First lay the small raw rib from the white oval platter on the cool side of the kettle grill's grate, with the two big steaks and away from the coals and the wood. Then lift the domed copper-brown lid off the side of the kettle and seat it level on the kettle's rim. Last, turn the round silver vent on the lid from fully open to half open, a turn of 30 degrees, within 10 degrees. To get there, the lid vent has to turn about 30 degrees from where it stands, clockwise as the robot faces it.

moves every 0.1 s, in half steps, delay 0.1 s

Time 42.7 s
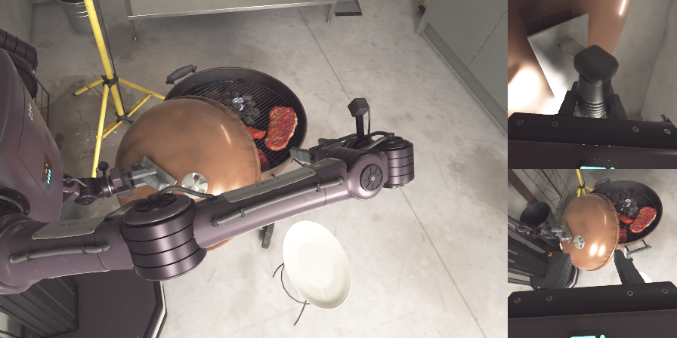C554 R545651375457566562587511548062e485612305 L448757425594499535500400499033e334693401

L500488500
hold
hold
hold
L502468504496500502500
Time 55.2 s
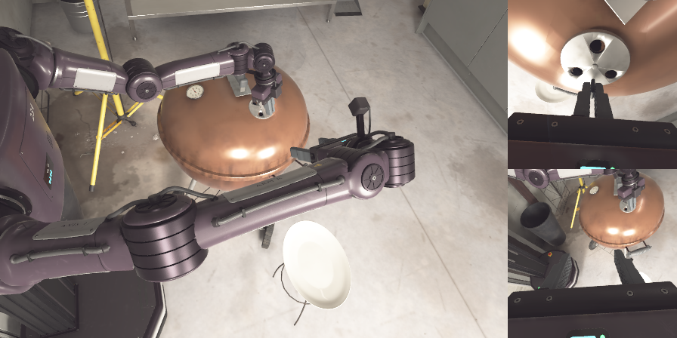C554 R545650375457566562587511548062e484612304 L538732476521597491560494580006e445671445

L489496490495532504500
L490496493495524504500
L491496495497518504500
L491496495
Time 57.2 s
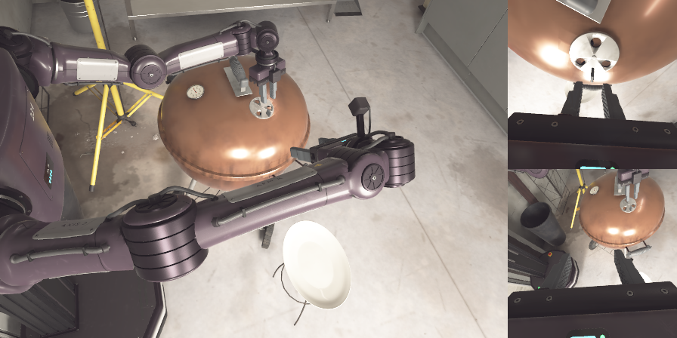C554 R545650375457566562587511548062e484612304 L535716478514598484577500563028e447666446

L491466500
L495488498
hold
hold
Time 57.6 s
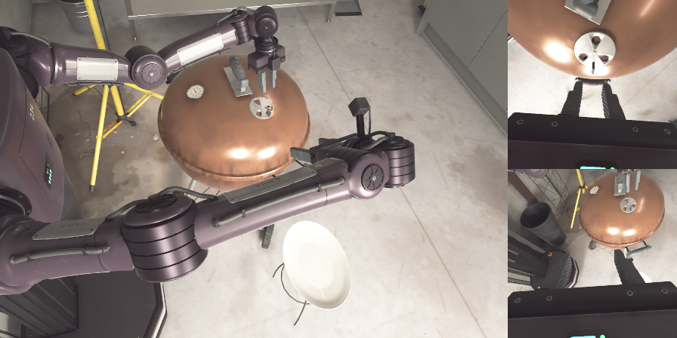C554 R545651375457566562587511548062e484612304 L533708479514598484577500563028e448665446

hold
hold
hold
L496498495
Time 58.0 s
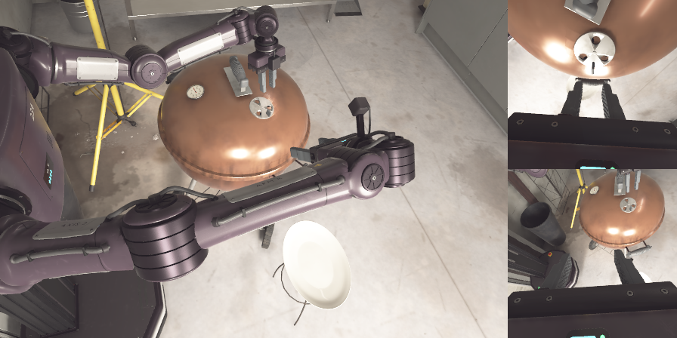C554 R545651375457566562587511548062e484612304 L533708479514598484577500563028e448665446

hold
hold
L494498496
hold
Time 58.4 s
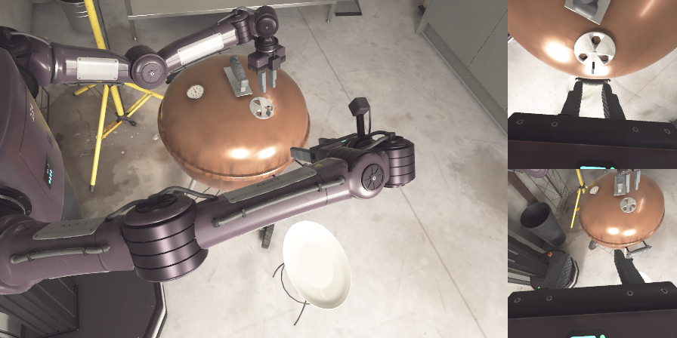C554 R545650375457566562587511548062e484612304 L533708479514598484577500563028e448665445

hold
hold
hold
hold
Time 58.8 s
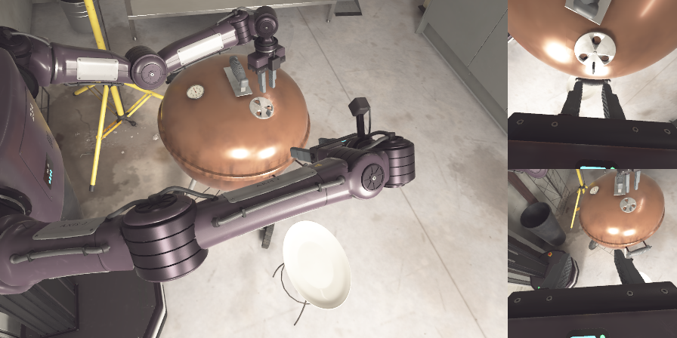C554 R545651375457566562587511548062e484612304 L533708479514598484577500563028e447666445

hold
hold
hold
hold
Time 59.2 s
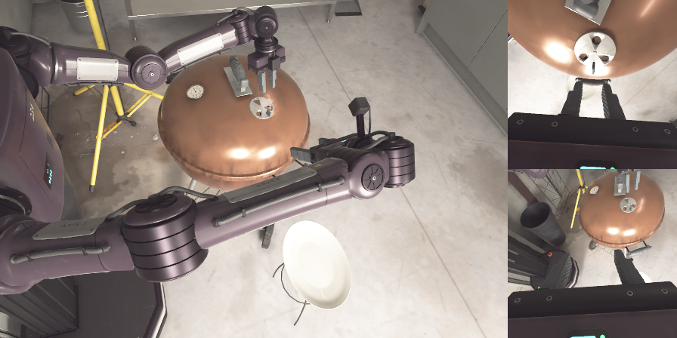C554 R545651375457566562587511548062e484612304 L533708479514598484577500563028e447666445

hold
hold
hold
hold
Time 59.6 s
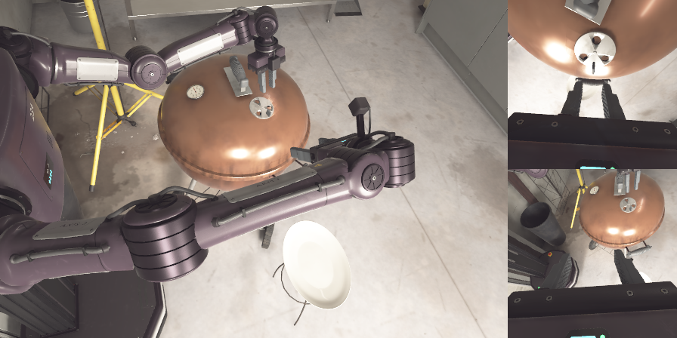C554 R545651375457566562587511548062e484612304 L533708479514598484577500563028e447666445

done
